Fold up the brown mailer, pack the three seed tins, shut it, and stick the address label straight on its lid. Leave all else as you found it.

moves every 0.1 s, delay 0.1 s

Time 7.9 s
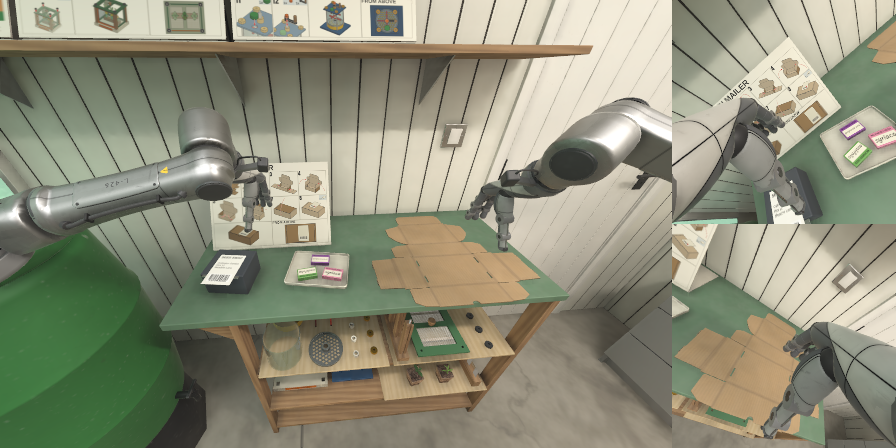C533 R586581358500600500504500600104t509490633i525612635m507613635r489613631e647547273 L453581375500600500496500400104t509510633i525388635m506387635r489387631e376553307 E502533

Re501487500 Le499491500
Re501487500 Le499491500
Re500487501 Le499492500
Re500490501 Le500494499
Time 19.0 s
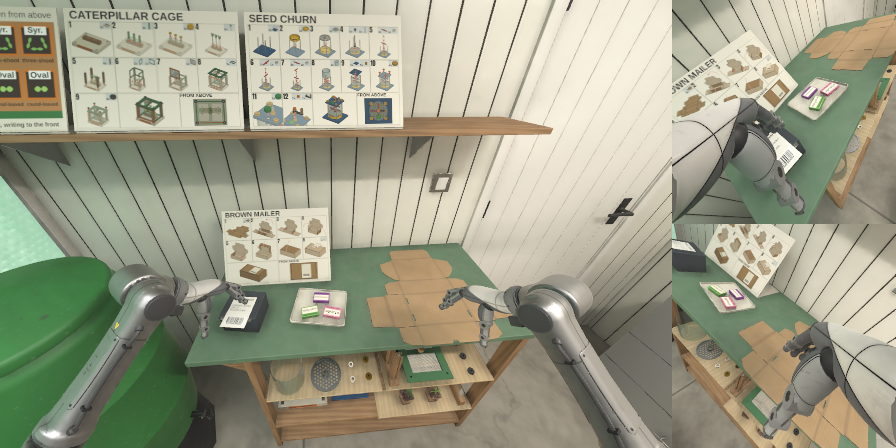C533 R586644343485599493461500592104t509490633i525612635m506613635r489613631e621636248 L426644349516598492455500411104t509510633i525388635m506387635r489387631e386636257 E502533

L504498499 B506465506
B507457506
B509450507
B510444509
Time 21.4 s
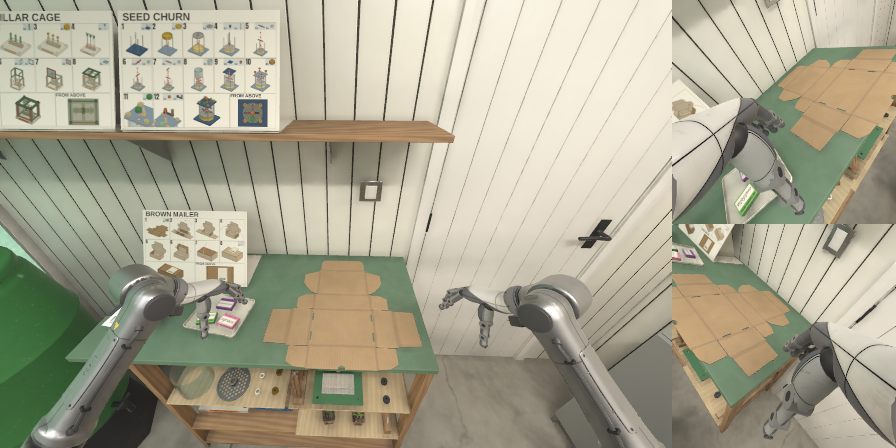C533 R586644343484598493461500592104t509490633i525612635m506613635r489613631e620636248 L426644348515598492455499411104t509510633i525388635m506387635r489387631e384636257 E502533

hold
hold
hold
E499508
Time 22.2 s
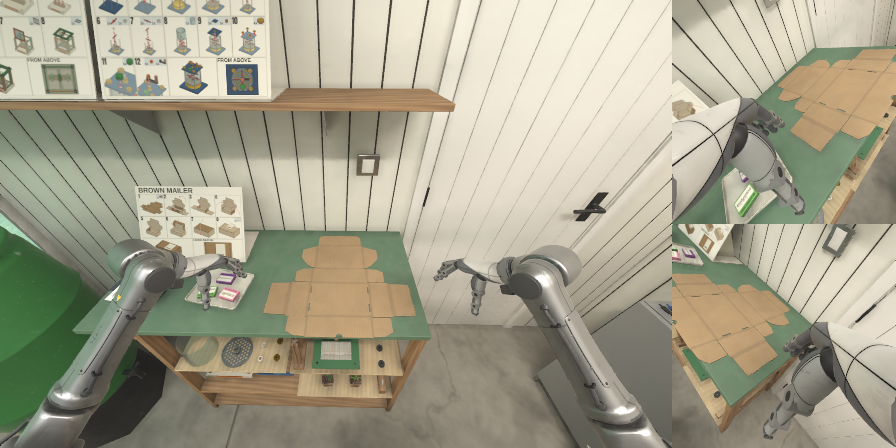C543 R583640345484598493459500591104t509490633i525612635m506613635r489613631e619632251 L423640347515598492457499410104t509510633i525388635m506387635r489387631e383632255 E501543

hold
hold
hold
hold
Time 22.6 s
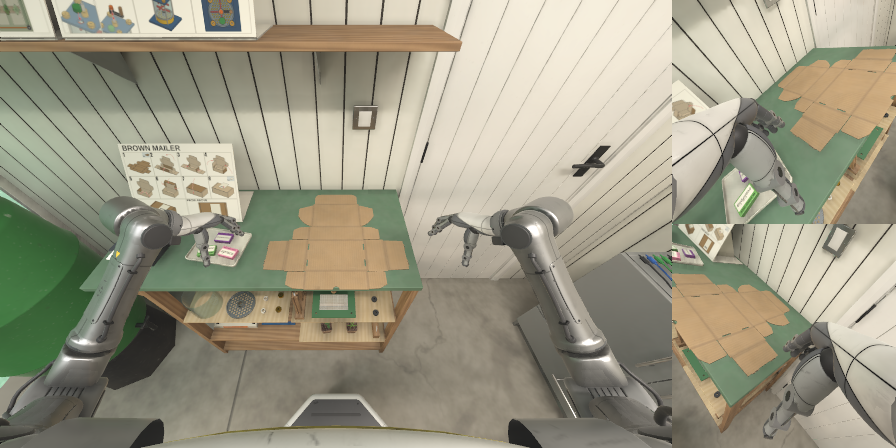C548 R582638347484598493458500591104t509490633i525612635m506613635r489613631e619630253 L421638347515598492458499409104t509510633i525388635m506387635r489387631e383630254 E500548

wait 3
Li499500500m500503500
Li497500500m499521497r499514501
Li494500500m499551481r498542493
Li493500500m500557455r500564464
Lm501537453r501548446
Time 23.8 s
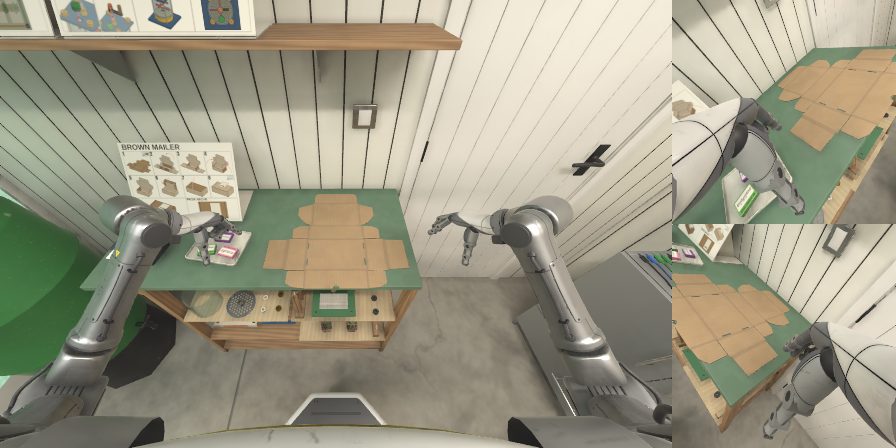C548 R582638347484598493458500591104t509490633i525612635m506613635r489613631e619630253 L421638347515598492458499409073t509510633i517389635m507453582r489457576e383630254 E500548

Ri499500500m500497500
Ri497500500m499479497r499486501
Ri494500500m499449481r499458493
Ri493500500m500443455r500436464
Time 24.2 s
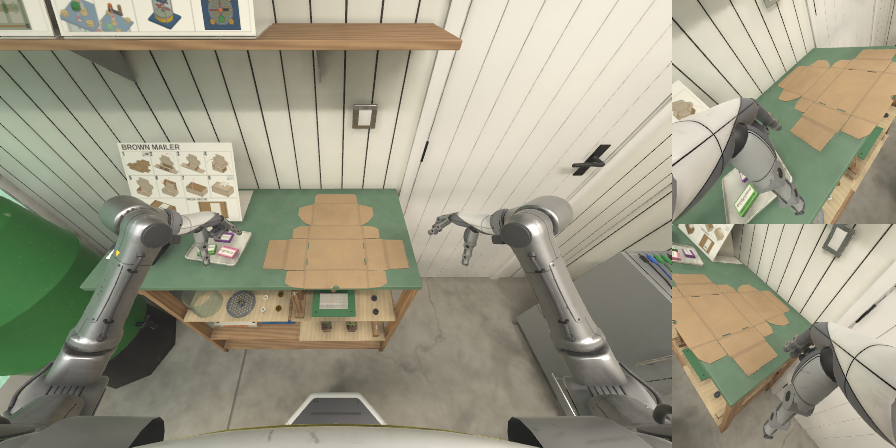C548 R582638347484598493458500591098t509490633i523612635m506596633r488602632e619630253 L421638347515598492458499409073t509510633i517389635m506453580r489456571e383630254 E500548

Rm501463453r501452446
Rm501488469r502478456
hold
Rm500500496r501499493
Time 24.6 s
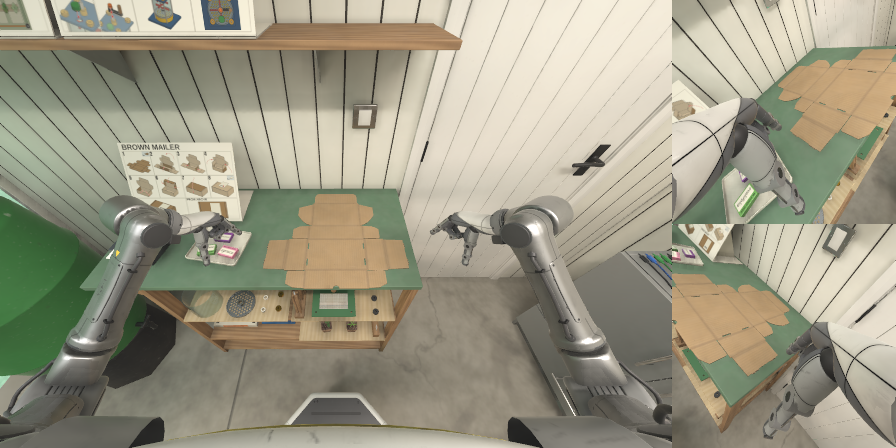C548 R582638347484598493458500591073t509490633i517611635m506547582r489543578e619630253 L421638347515598492458499409073t509510633i517389635m506453580r489456571e383630254 E500548

Rt500503500i499499500r500501495 Lt500497500i499501500
R493501498501501500500t501506501i500496501 L506501501500502500500t501494501i500504501
R484504496502503500500t501508500i500493500 L513503505501506501500t501492500i500507500
R473508494502505500500t501509500i500493499 L522506510502510501500t502491500i500507499
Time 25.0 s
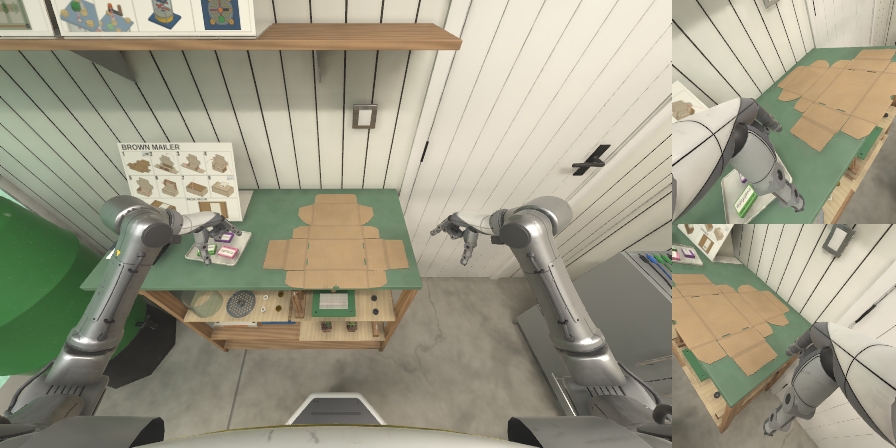C548 R579639346484599494459499591065t509495634i516605636m506547580r489544572e617632253 L423639348515599492455500411065t509505634i516395636m506453580r489456571e384630256 E500548

R462511492503507500500t502510500i500493499 L531509513502513502500t502490500i500507499
R456513490504508500500t502510498i500493499 L537510516502515502500t502490498i500507499
R453513489505508500500t502510494i500492496e459525489 L538510517503516502500t502490494i500508496
R452514489505509500500t503510492i500490493 L539510516503516502500t503490492i500510493
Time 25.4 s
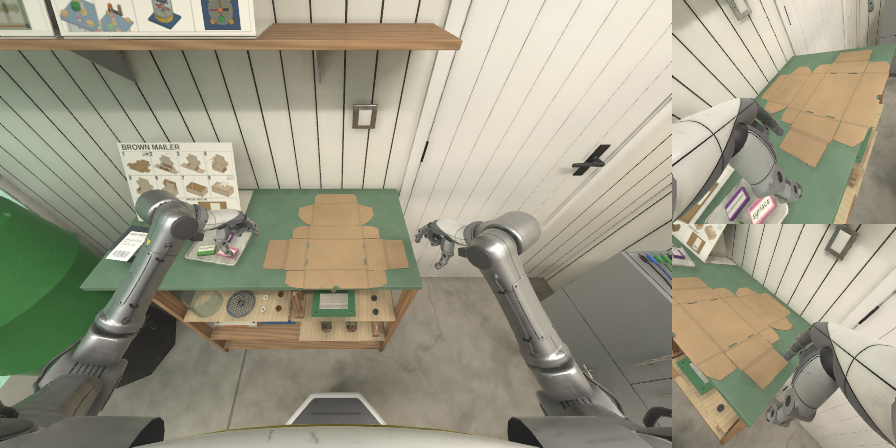C548 R563644343484599501470494595047t512508632i516595635m506547580r489544571e603642248 L437643354510599492438500422047t512492632i516405635m506453580r489456571e389630267 E500548

R452514490504509500500t503510491i500491490 L540511516503516501500t503490491i500509490
R452514490504508501500t501504495i500496495 L540511517503517501500t501496495i500504495e523499529
R452515490504508501500t501502497i500496496 L540511517503517502500t501498497i500504496
R453514490504508500500i500496498e458511484 L541510517503516502500i500504498
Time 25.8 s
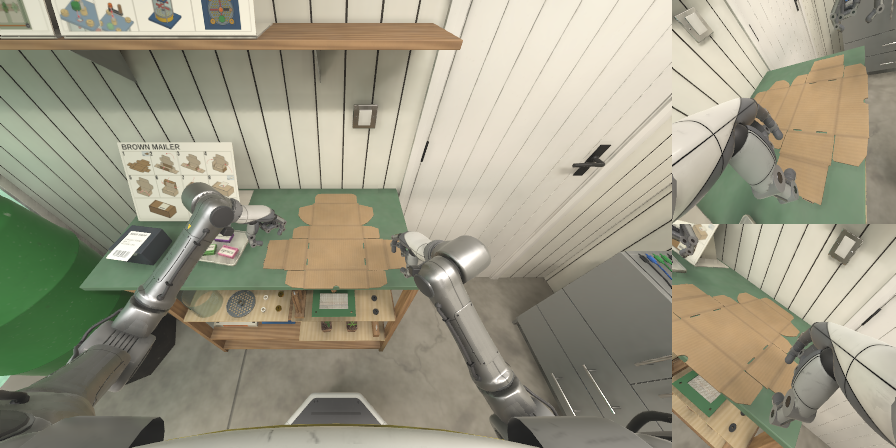C548 R541650340484598509483488598031t514518623i516585626m506547580r489544571e583650242 L455648362506600493420501440031t514482623i517415626m506453580r489456571e398629280 E500548

R453514490505509500500t500501499e475506490 L540510517503516502500t500499499
R456513490505508500500t500502500e491502498 L540511517503516501500t500498500
R460513491504507500500t500502502i501496499e495501504 L540511517503516501500t500498502i501504499
R468510493503506501500t500499501i500500499e498499508 L538509515503515502500t500501501i500500499
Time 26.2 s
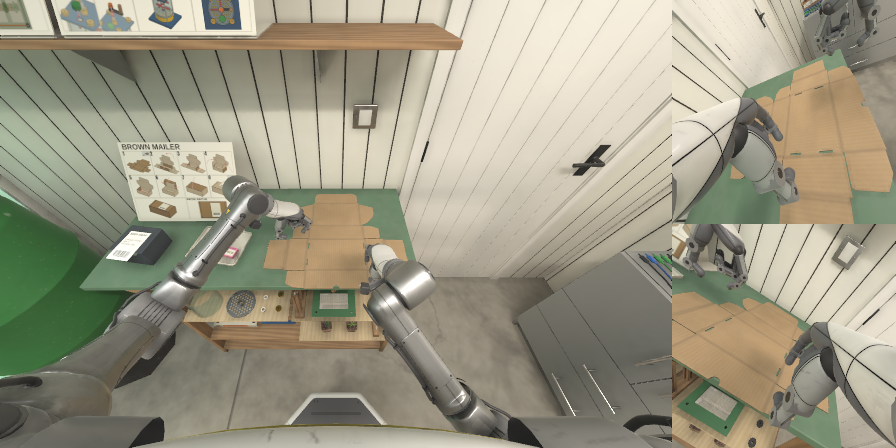C548 R521656336486597517495482598028t515520622i517580623m506547580r489544571e575652239 L472654370501600496407500462028t515480622i517420623m506453580r489456571e409626293 E500548

R478506495502504501500t500500499i500502500e502498510 L534508514503514502500t500500499i500498500
R489503496t500501499i499502501e503499508 L527506511503511501500t500499499i499498501
Re502500504 L519504507502508500500
L510502502501504500500
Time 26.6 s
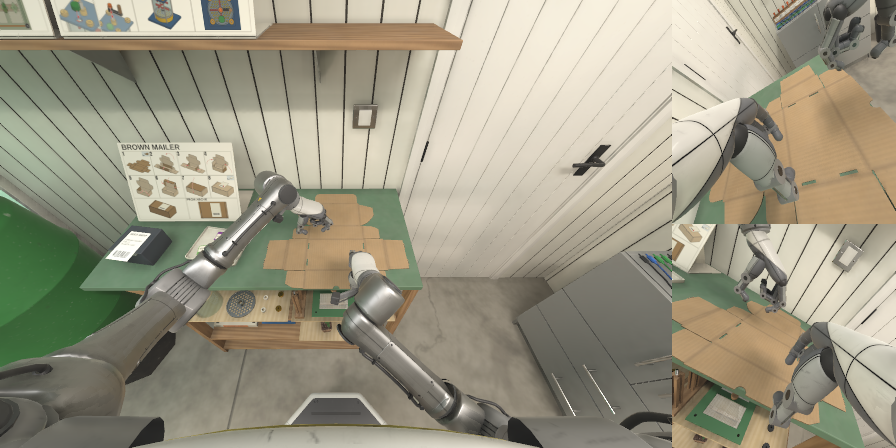C548 R512659334486597521501479598028t515520622i516581624m506547580r489544571e575651241 L485658376498600499402498481028t515480622i516419624m506453580r489456571e418622301 E500548

hold
hold
hold
hold
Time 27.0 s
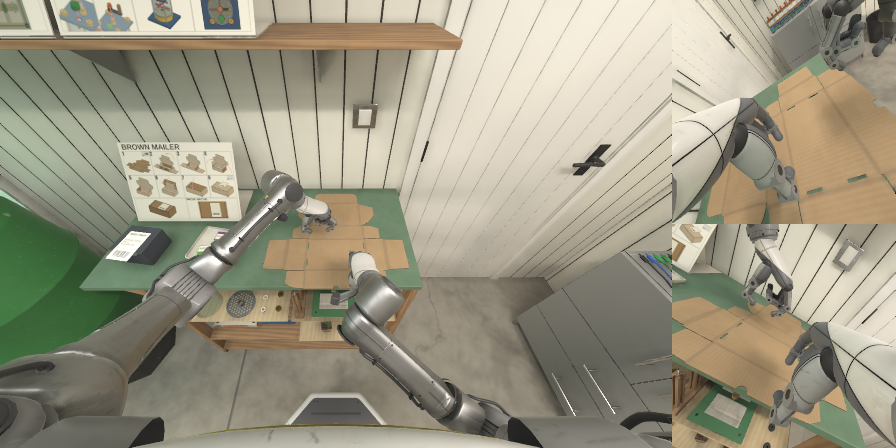C548 R512659335486597520500479598027t515521622i516581624m506547580r489544571e575651242 L487658377498600500401498483027t515479622i516419624m506453580r489456571e419622302 E500548

L500499500
hold
hold
R501499500
hold
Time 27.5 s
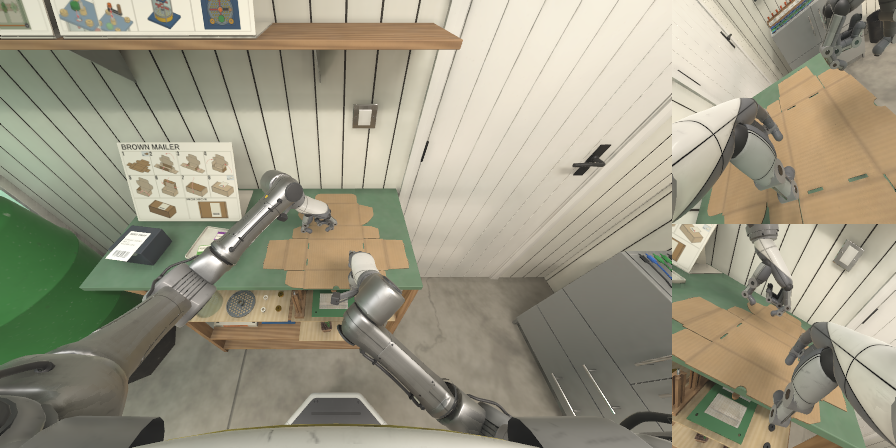C548 R512659335486597520500480598027t515521622i516581624m506547580r489544571e576651242 L487658377498600500401498483027t515479622i516419624m506453580r489456571e419621302 E500548

R500500499
hold
R500501499 L500502498
R499506500 L499510498
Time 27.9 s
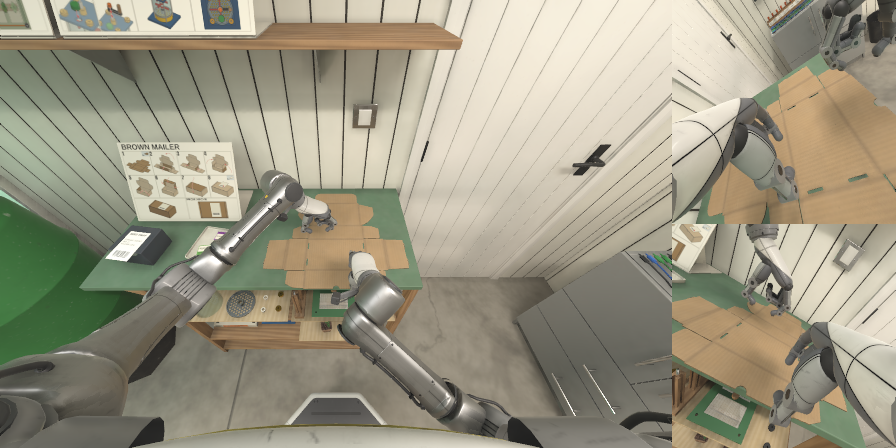C548 R513659335486597520500479598027t515521622i516581624m506547580r489544571e576651241 L487658377498600500401498483027t515479622i516419624m506453580r489456571e419622302 E500548

R499511500 L498520497
R499513500 L497527496
R499513500 L496529496
R498512500 L497523497
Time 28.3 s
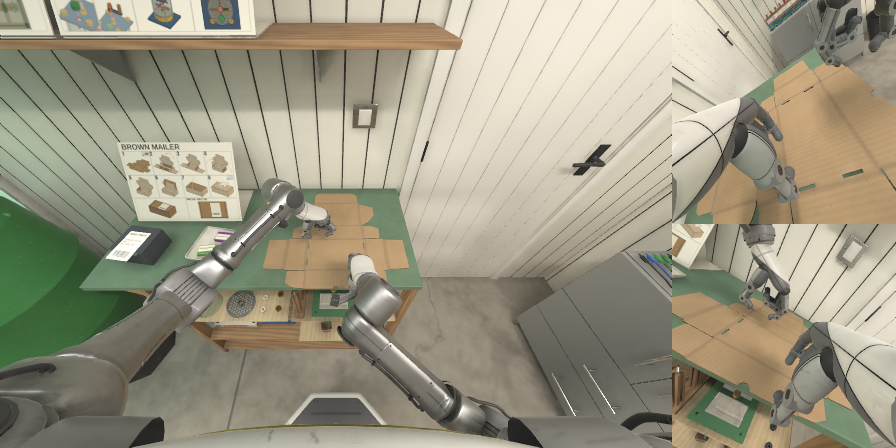C548 R512664335486597520500480598027t515521622i516581624m506547580r489544571e576651240 L486668376498600499401498483027t515479622i516419624m506453580r489456571e420625299 E500548

R498512501 L499515498
R499511501 L500512498
R499509500 L501511499
R500505499 L501511499
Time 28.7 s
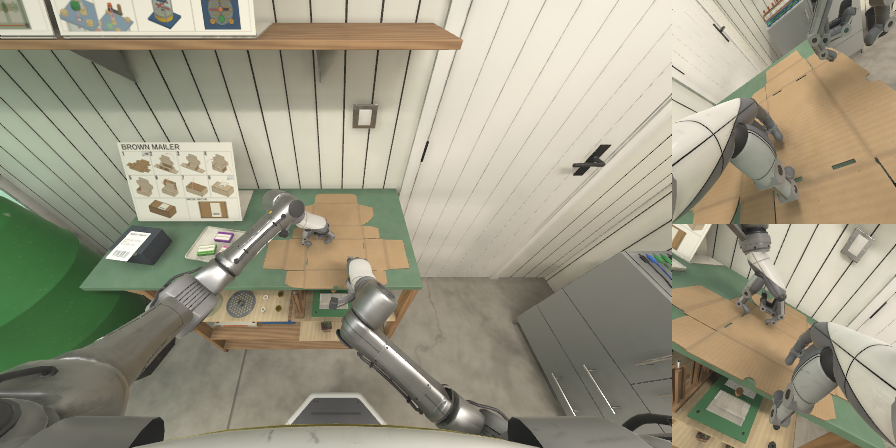C548 R511670336486597520500480598027t515521622i516581624m506547580r489544571e575652239 L485676376498600500401498483027t515479622i516419624m506453580r489456571e421626298 E500548

L500509498
L499508498i500499501
hold
Li500498502
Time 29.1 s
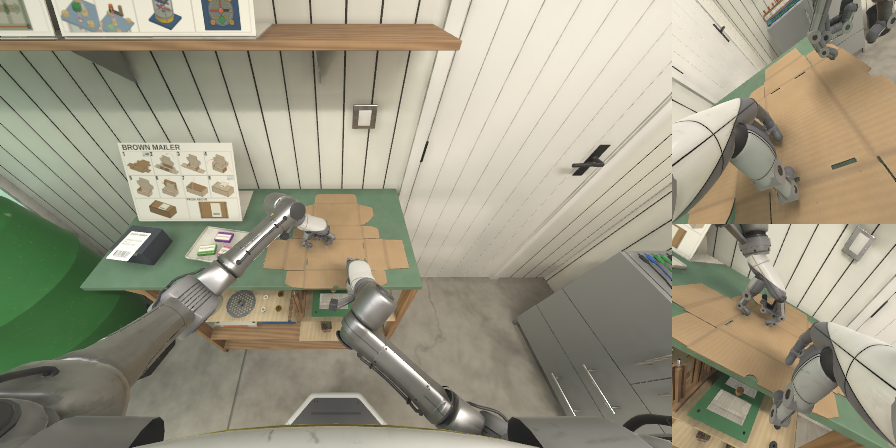C548 R511671336486597520500479598027t515521622i516581624m506547580r489544571e575652239 L486677377499600500401499483027t515480622i517421622m506453580r489456571e421626298 E500548

hold
Lt500499501i499498503
Li499497503
R500506502e504499504 L498509498
R499516506 L497512499
R499516507 L497513499i499496503
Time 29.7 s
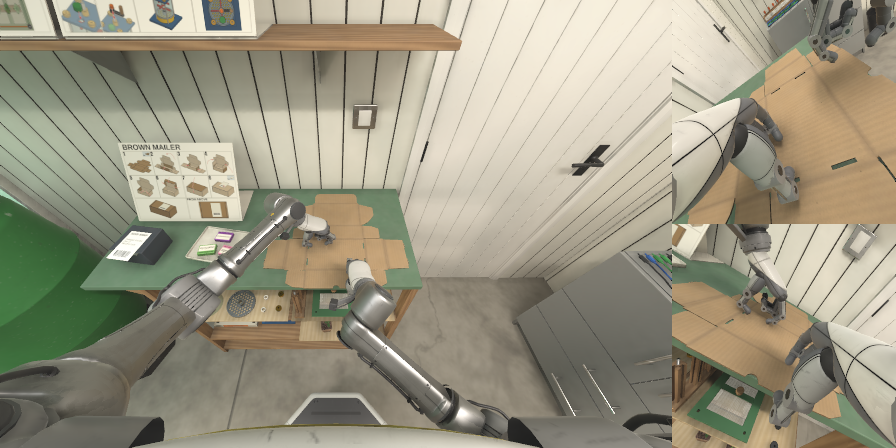C548 R511674338486597520500479598027t515521622i516581624m506547580r489544571e576651241 L486677377500600500401500483027t515480622i517421622m506453580r489456571e421626299 E500548

R500509506
R500503507 Lt500499502i499496504
R500501508 L498513499
R500500508
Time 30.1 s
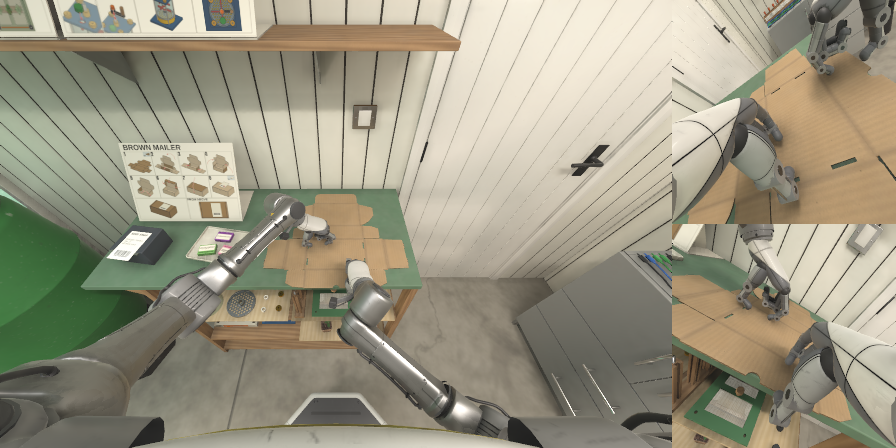C548 R511677341486597520500479598028t515520622i516581624m506547580r489544571e576651243 L486677377500600500401500483027t515480622i517421622m506453580r489456571e421626299 E500548

R500499507 Lt500498502i499495504
R500499506
R501499504t501505500 Li499494505
R501498503t501507500
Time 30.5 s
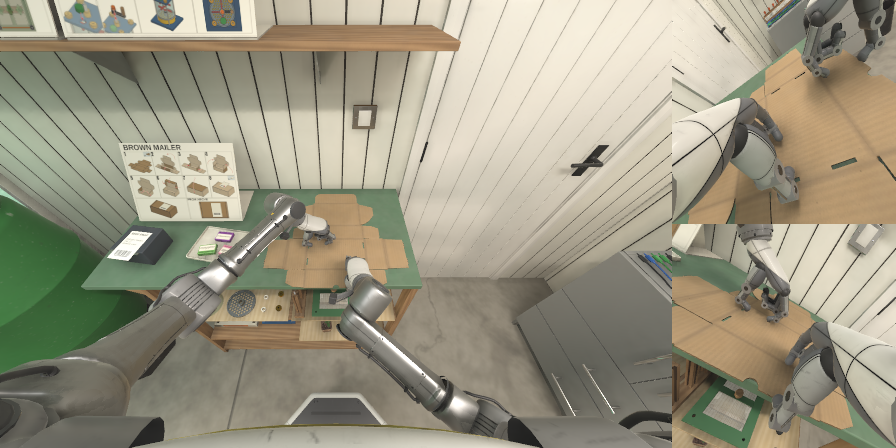C548 R511676343486597520500480598032t514515623i516581624m506547580r489544571e575651245 L486677378500600500401500483027t515479622i517420623m506453580r489456571e422626300 E500548

R501497502t501508499
R500493503t502509499
R500490503t502510499 Li498493504
R500488505t502510498
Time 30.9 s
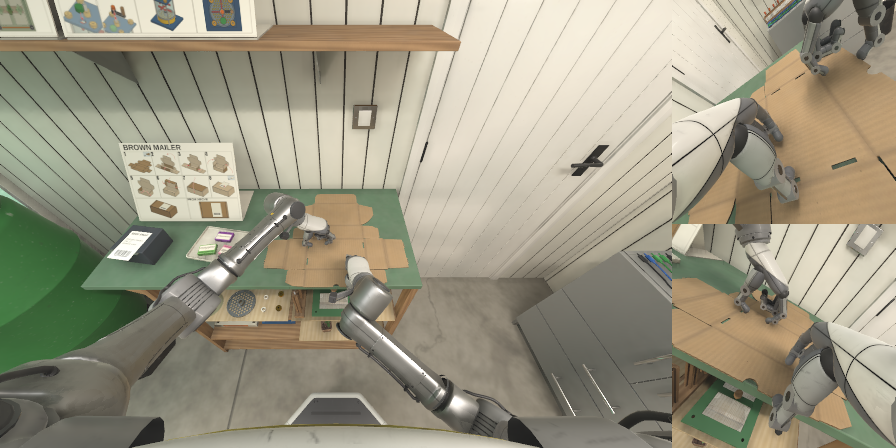C548 R511674343486597520500479598031t514516623i516581624m506547580r489544571e575651245 L486677378500600500401500483027t515479622i517421623m506453580r489456571e421626300 E500548

R500487506t502511498 Li498492504
R500487507t502512498
R499487507t502513498
R499488508t502513497 Li498492504
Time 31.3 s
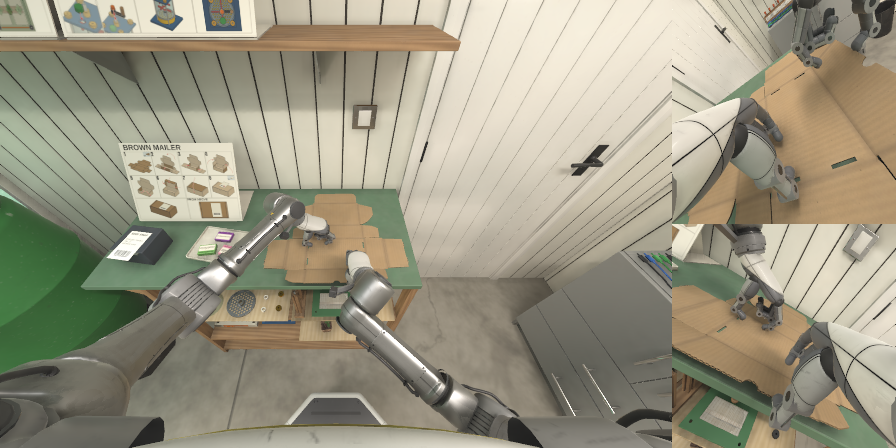C548 R511669345486597520500480598031t514517623i516581624m506547580r489544571e574651248 L486677378500600501401500483026t515479622i517420623m506453580r489456571e421626300 E500548

R499488509t502513497
R499489504t502513497 L498514499i498491504
R500489496t502513498e503499502
R506497488t502509498
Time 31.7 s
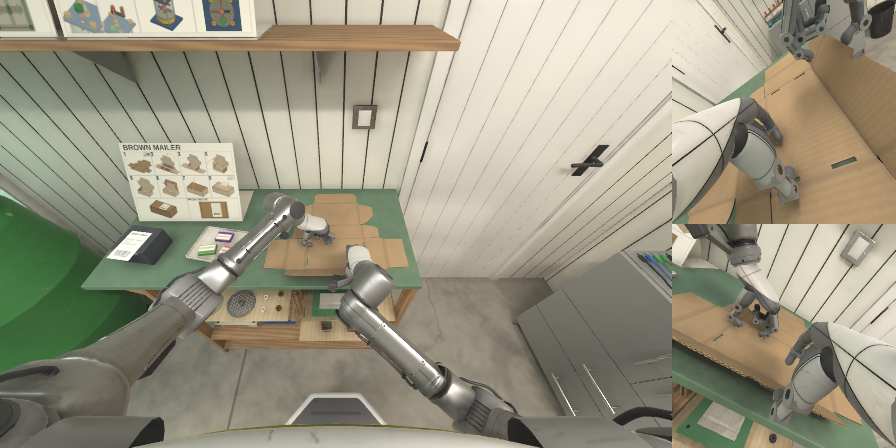C548 R511664345486597521500479598021t516527621i516581624m506547580r489544571e575651250 L486677378500600500401500483026t515479622i517420623m506453580r489456571e421626300 E500548

R515511482t500501500 Li498491504
R519523483t499492502 Lt500500501i498491504
R520529490t498491502
R514523496
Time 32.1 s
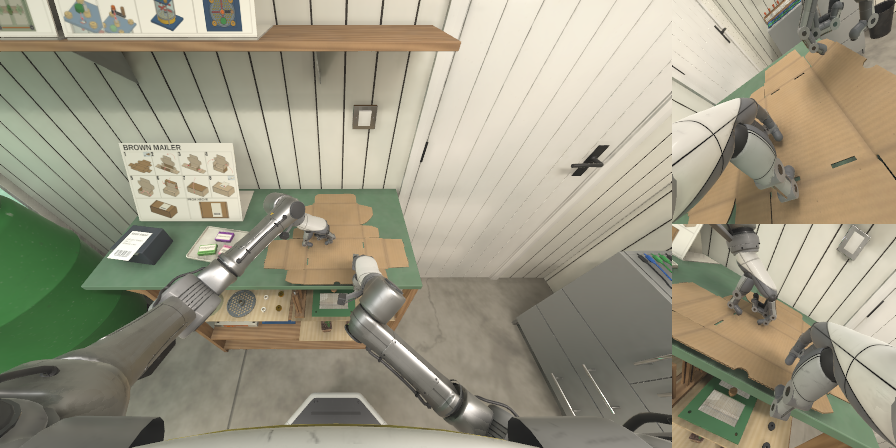C548 R518672339486597521500479598024t515524622i516581624m506547580r489544571e581651240 L486677378500600500401500483026t515479622i517420623m506453580r489456571e421626300 E500548

R506510499 Li498490504
hold
R500500501t500499500
Lt500501501
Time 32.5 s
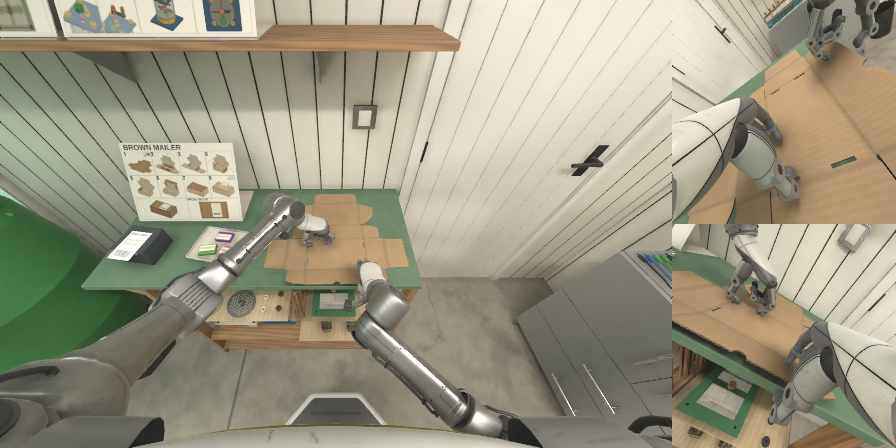C548 R520675338486597521500479598027t515521622i516581624m506547580r489544571e583650238 L486677378500600500401500483026t515479622i517420623m506453580r489456571e421626300 E500548

hold
R500500502
R500501503
R500501502 Li498489504
hold
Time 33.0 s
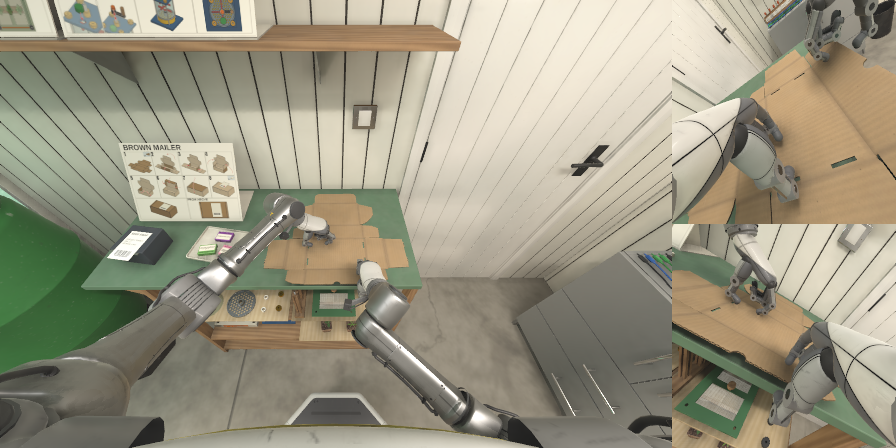C548 R520675339486597521500479598027t515521622i516581624m506547580r489544571e582650239 L486677378500600500401500483026t515479622i517420623m506453580r489456571e421626300 E500548

Li498489505
hold
R500500504 Lt500502502
R500499515500499500500 Li498488505
R500496524
R500488525e500497526
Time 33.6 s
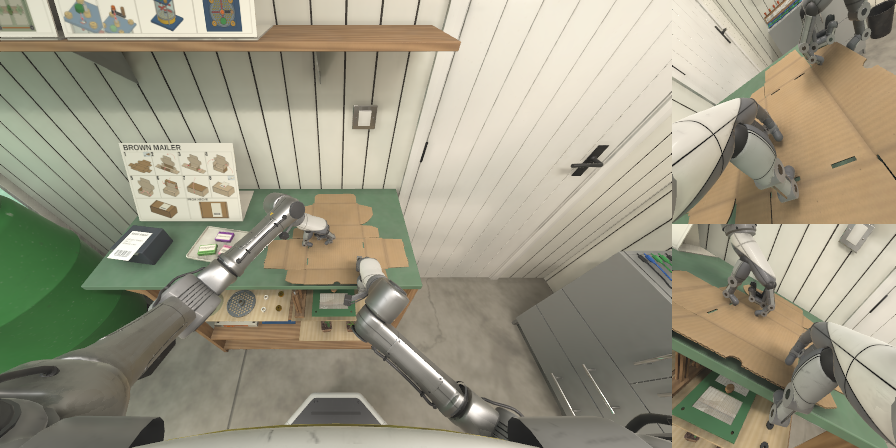C548 R520674344486597521499479598028t515520622i516581624m506547580r489544571e582650244 L486677378500600500401500483026t515479622i517420623m506453580r489456571e421626300 E500548

R499482523e500496527
R500479523 Lt500502501i498487504
R500481525t501504500
R499486528t501506499
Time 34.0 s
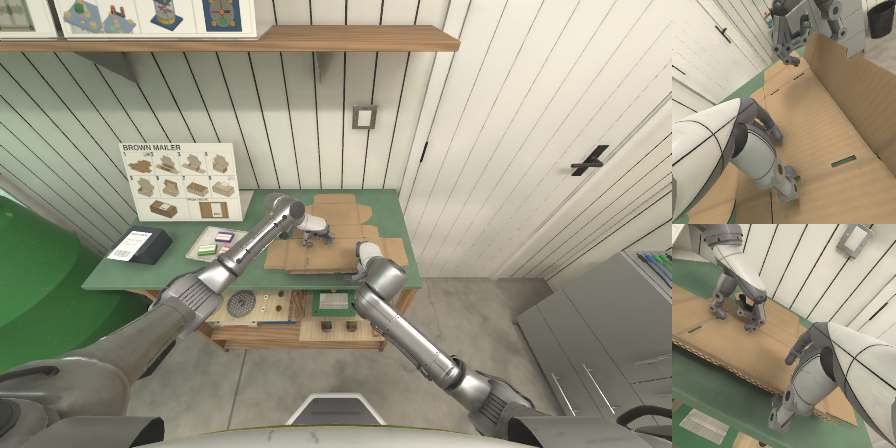C548 R520667354486597520499479598032t514516623i516581624m506547580r489544571e581648255 L486677378500600501401500483026t515478622i517420623m506453580r489456571e421626300 E500548

R499492530t501508499 Lt500503501
R499499531t501509499
R500504528t502509499
R500507522
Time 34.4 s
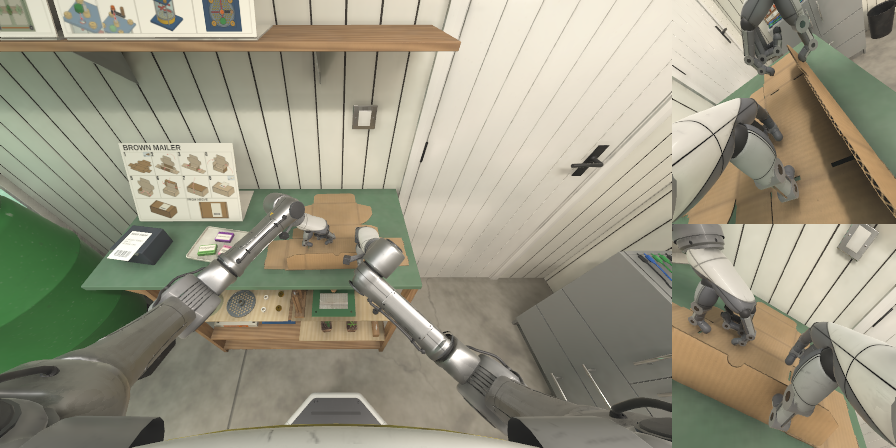C548 R519666366486597520499480598030t514518623i516581624m506547580r489544571e579646265 L486677378500600501401501483026t515478622i517419623m506453580r489456571e421626299 E500548

R500508516t502509499 Lt499504501
R500506509t501508499e501498506 Li498487504
hold
hold
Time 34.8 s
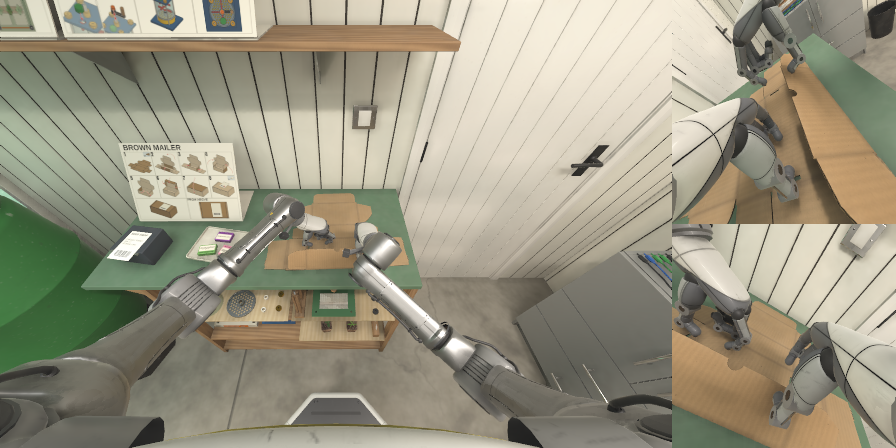C548 R519667370486597520499480598028t515519622i516581624m506547580r489544571e579645268 L486677378501600501402501483026t515478622i517419623m506453580r489456571e421626300 E500548

hold
Re491504494 Lt499505501
Rt502509500e477509486
Re468511483
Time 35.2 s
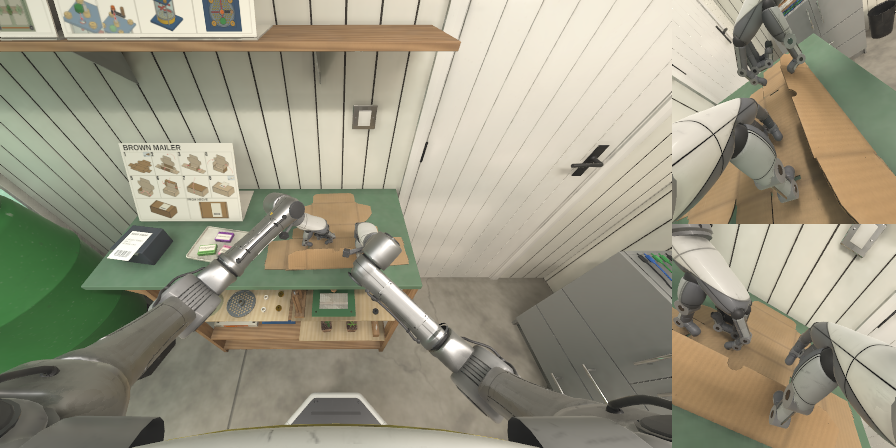C548 R519667370486597520499480598028t515520622i516581624m506547580r489544571e574647266 L486677378501600501402501483027t515479622i517419623m506453580r489456571e421626300 E500548

Rt501509500e466509483
Re473506487
hold
hold
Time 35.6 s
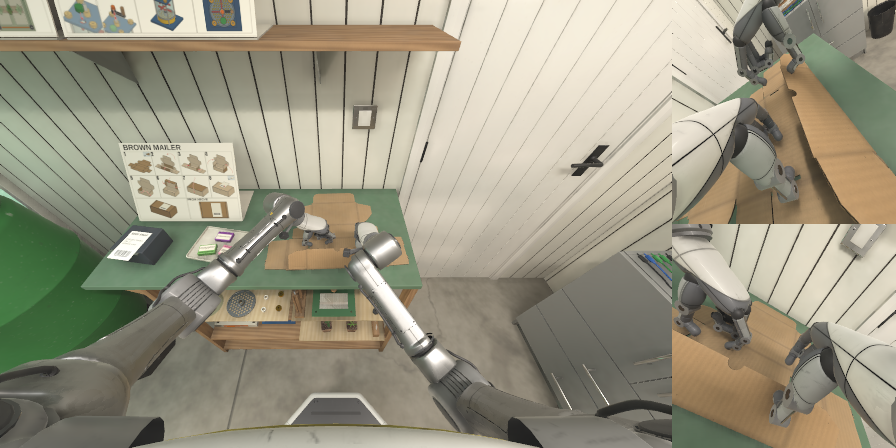C548 R519667370486597520499480598027t515521622i516581624m506547580r489544571e565649261 L486677378501600501402501483027t515479622i516419623m506453580r489456571e422626300 E500548

Li498488504
hold
hold
R501497493501499500500t501505501i500503501e511500496
R501491483501497499500t500501505i500507504e524499495
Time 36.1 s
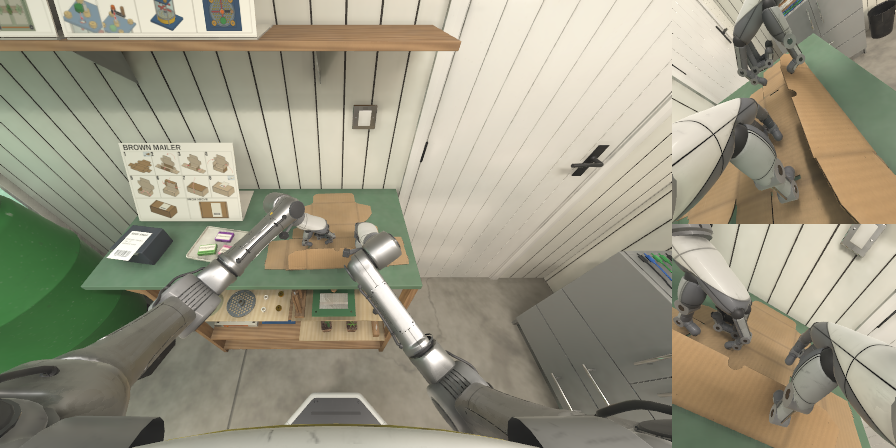C548 R520666369486597520499479598025t515523622i516581624m506547580r489544571e566649260 L486677378501600501402501483027t515479622i517419623m506453580r489456571e422626299 E500548

R501488477502493497500t498492509i500509507e533498495
R502489474503489495500t497488510i500509509e533498492
R507494477503485495500t498489505
R513500482503484495500t498490501
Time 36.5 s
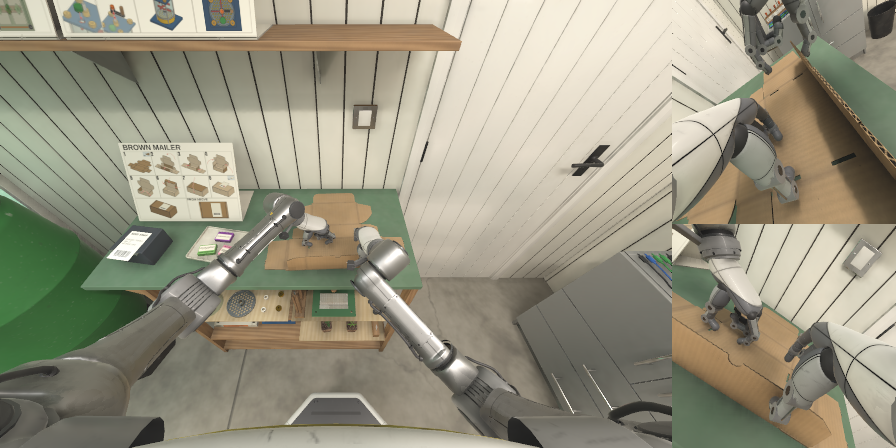C548 R521662359489597523482475595042t512512633i516594634m506547580r489544571e580648257 L486677378501600501401501483028t515479622i517419623m506453580r489456571e421626299 E500548

R517504487502483496500t499496499
R519507491502482497500t500499500
R519509498501482498500
R518509506500482499500
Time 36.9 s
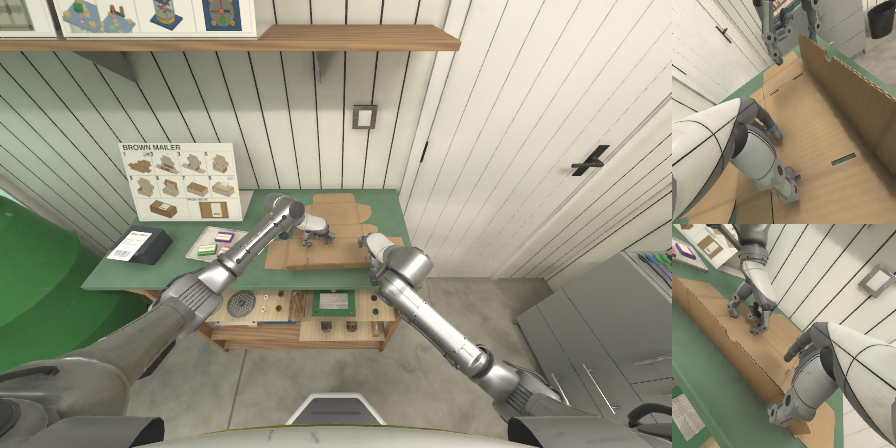C548 R528664355489597524457474586046t512508633i516593635m506547580r489544571e599642256 L486677378501600501402501483028t515480622i517419623m506453580r489456571e421626299 E500548

R513506512500482501500 Li498489504
R507503516501482502500
R499499519503482503500
R492495520503483504500 Li498488505
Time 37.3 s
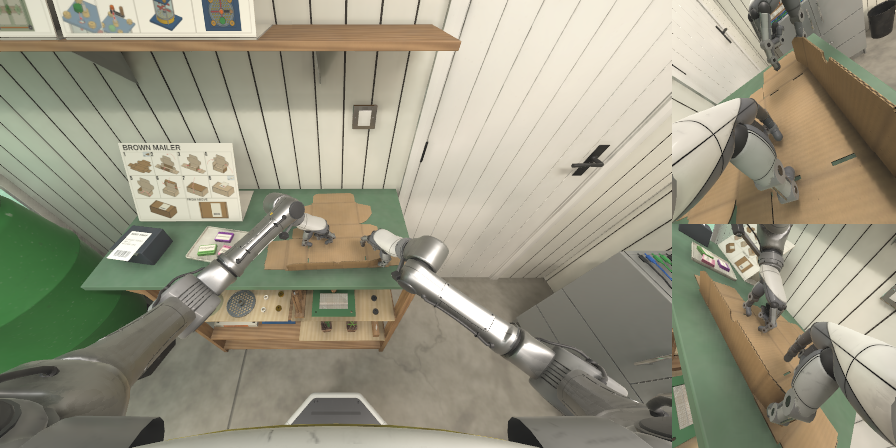C548 R530665361481596522436471571047t512507633i516593635m506547580r489544571e613631267 L486677378500600501402501483028t515480622i517419623m506453580r489456571e421626299 E500548

R486494516503483505500
R481494511503483505500
R477495505503484504500 Lt499503502
R476496501502484503500t501504500 Lt499502502
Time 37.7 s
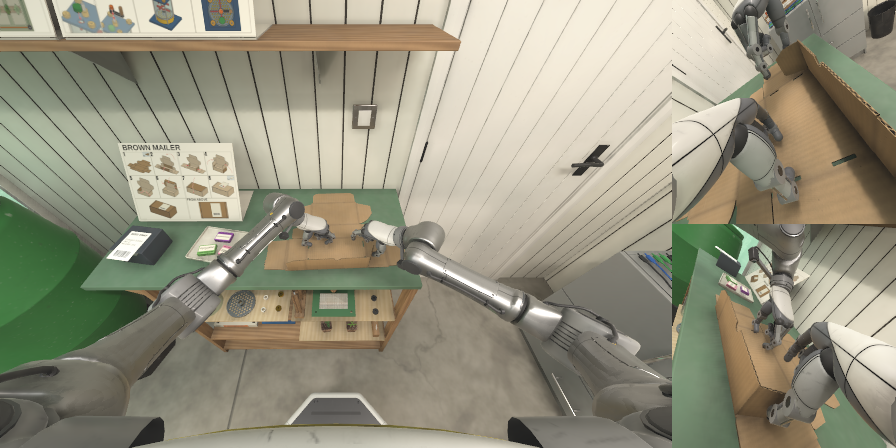C548 R522663366470593521422464552048t511506633i516593635m506547580r489544571e617619281 L486677378500600501402501483028t515480622i517420623m506453580r489456571e421626299 E500548

R477497495500485501500
R478499491499486501500
R482501488499488501500t501503500
R486502488500490500500
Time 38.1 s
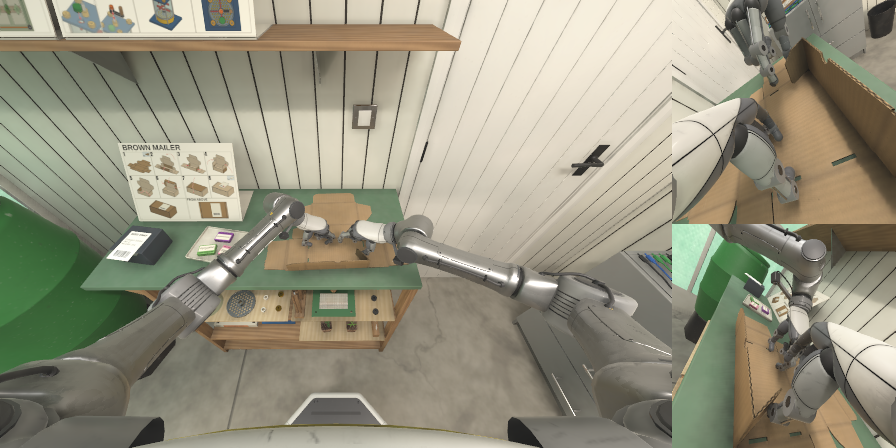C548 R513663363465593514414462534046t512508633i516593635m506547580r489544571e617610292 L486677378500600501401500483028t515480623i517419624m506453580r489456571e421626299 E500548

R489502487500492500500 Lt500502501i498487504
R490502486499493500500t500502500
R491502487499493500500
R492502489499494500500
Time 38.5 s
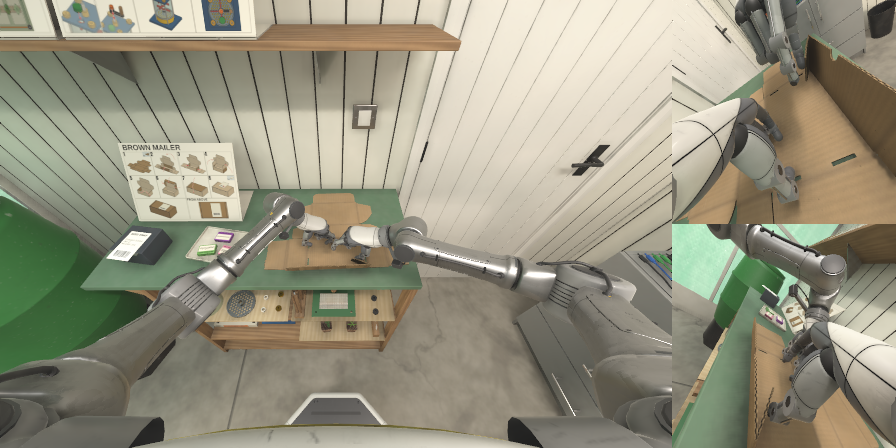C548 R509663357464593510410463524045t512509633i516593635m506547580r489544571e617606295 L486677378500600501401500483028t515480622i517419624m506453580r489456571e421626299 E500548

R496502493
R498501498500499500500
hold
hold
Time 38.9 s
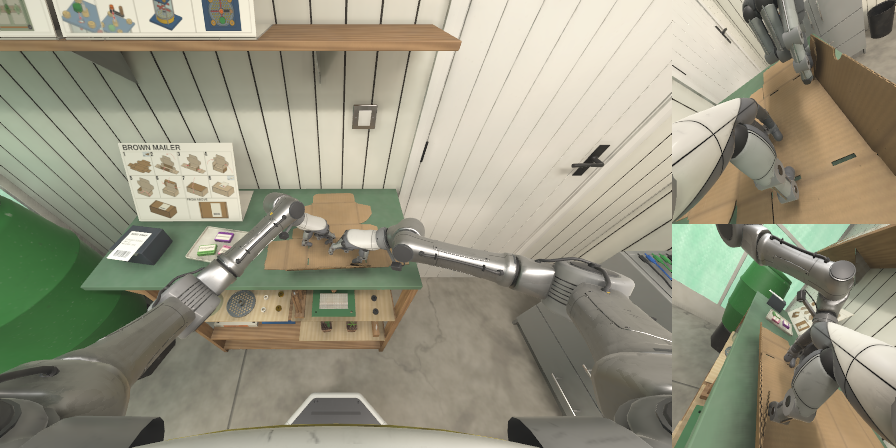C548 R508664355464593509410463522044t512510633i516593635m506547580r489544571e617606296 L486677378500600501401501483028t515480622i517419624m506453580r489456571e421626299 E500548

R500500500t500500501 Lt500502500
hold
R503499504500501500500t501502496i500497496
R507497512500504500500t502505493i500493493 Lt500501501i498487504
R512495517500507500500t502507490i500491490
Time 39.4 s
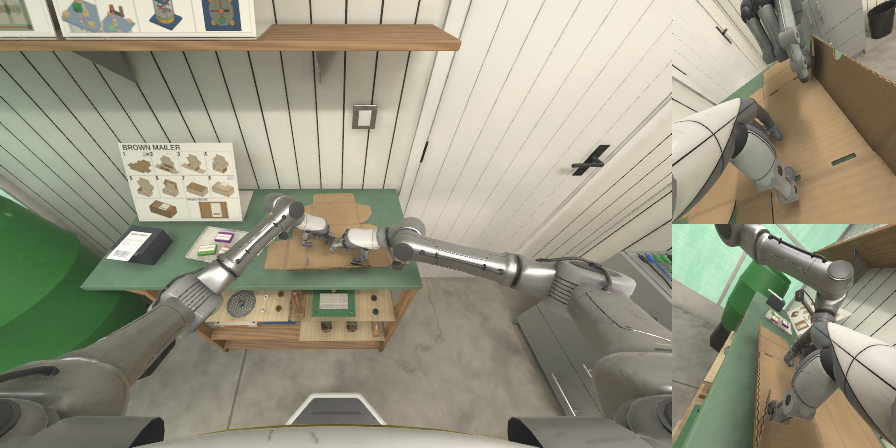C548 R509663357464593510410463524039t513513629i516589630m506547580r489544571e617606296 L486677378501600501401501483028t515480622i517419623m506453580r489456571e421626299 E500548

R517495517500508500500t501504495i500496495
R520494514500508500500t501503496i500496496
R522492511499509500500
R524485509499509499500t500502499 Li498488504
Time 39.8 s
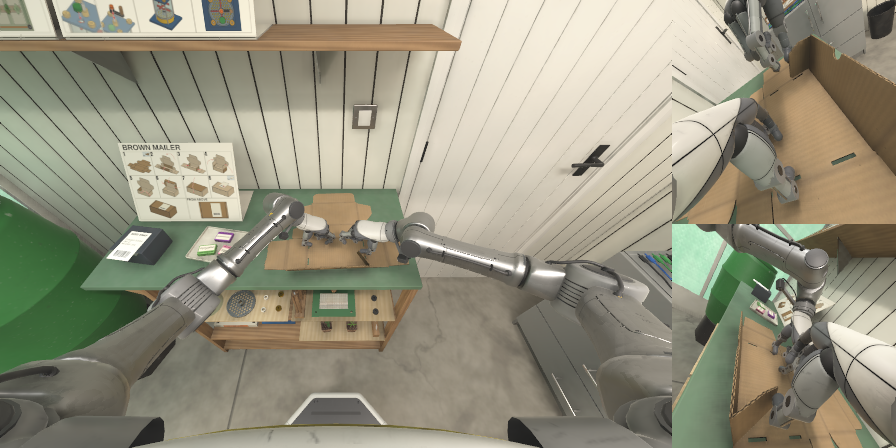C548 R518660364466593514414463535030t514518623i516582623m506547580r489544571e621605292 L486677377501600501401501483028t515479622i517419623m506453580r489456571e421626299 E500548

R527477509498509497500t500503500i500499500
R534479509496508496500t499501502i500497500
R543491510494505496500t500509500i501489498m500500497r500500497
R549501511493503497500t500501499i500501500m500499500r500499500
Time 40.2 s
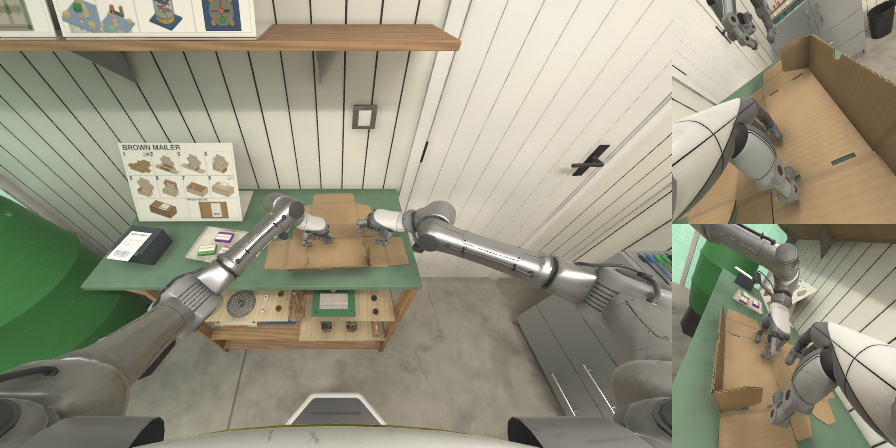C548 R534653368472595512417470547024t515521624i517577623m506548579r489544571e629598289 L486677378501600501401501483028t515479622i516419623m506453580r489456571e421626299 E500548

R551505511492502497500i499504501r500500501
R550508510492502497500m500500502 Lt500501501
R548512509492502496500
R538521507493501497500
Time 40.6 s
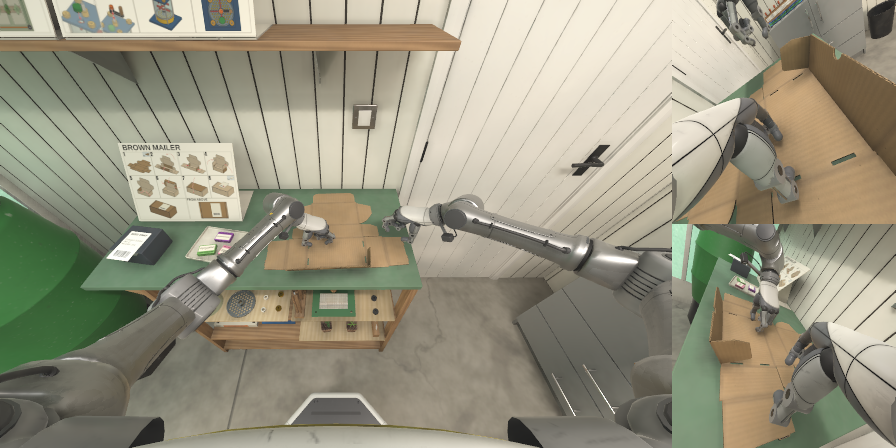C548 R556657371476597502418479553027t515521622i517580624m506547580r489544571e634588288 L485677378500600501401501483028t515479622i517419623m506453580r489456571e421626299 E500548

R523533505495501498500
R510537503
R503530501
R500518500
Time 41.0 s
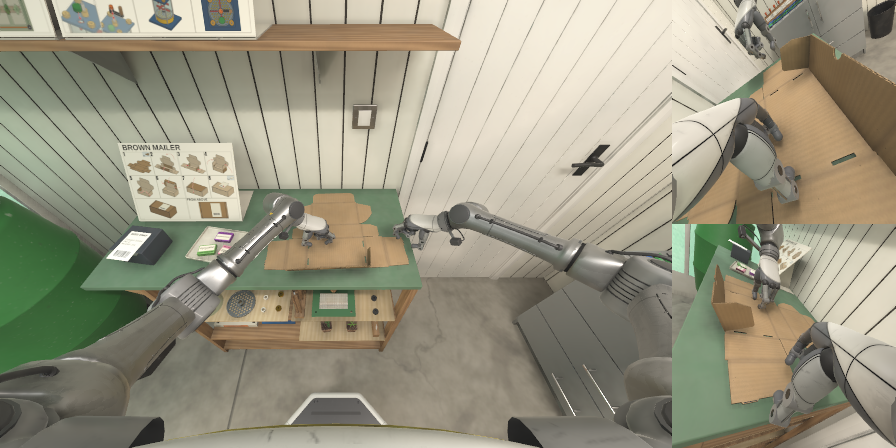C548 R563671372477597498418482554027t515521622i517580624m506547581r489544572e631595288 L485677377500600501401501483028t515480622i517419623m506453580r489456571e421626299 E500548

R499507500
R499502500
hold
Lt500500501
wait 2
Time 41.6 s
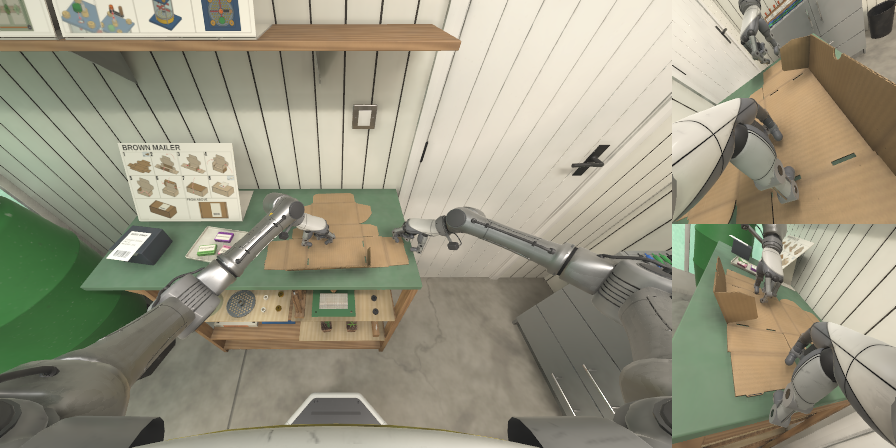C548 R563672372478598498418482554027t515521622i517580624m506547581r489544572e630596288 L485677377500600501401501483028t515479622i517419623m506453580r489456571e421626299 E500548

R499499500
hold
R499500500
Li499489504
hold
R499501500
R498507502
R497513503e492506506 Li498489504
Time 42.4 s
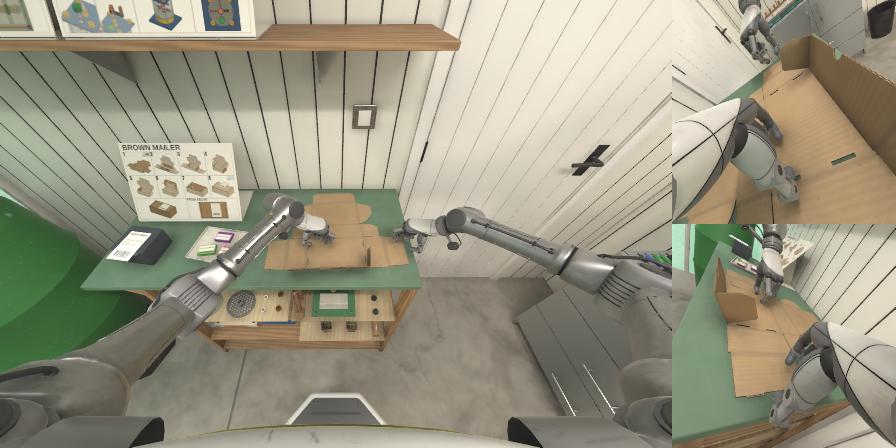C548 R562673372478598498418482554027t515521622i517580624m506547581r489544572e629597289 L485677378500600501401500483028t515479622i517419623m506453580r489456571e421626299 E500548

R495511502500499500500
R495506501
R493502501
R492500500
